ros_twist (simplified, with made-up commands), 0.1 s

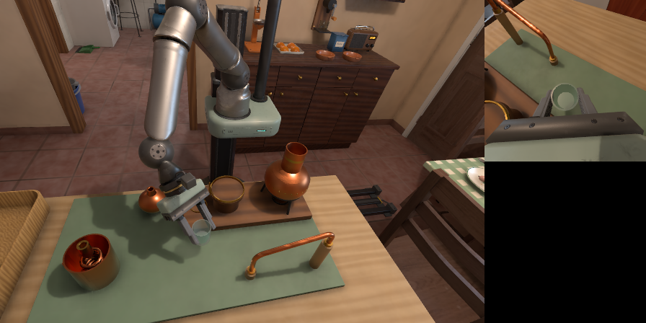R 633 -180 897, 52 41 -75, 62 -78 0, 46. Camera 960 -204 1429, -72 22 -66, 20 97 11

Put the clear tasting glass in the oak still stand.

twist: {linear: {x: -0.206, y: -0.080, z: 0.028}, angular: {x: -0.01, y: -0.01, z: 0.62}}
gripper: {position: 0.041}
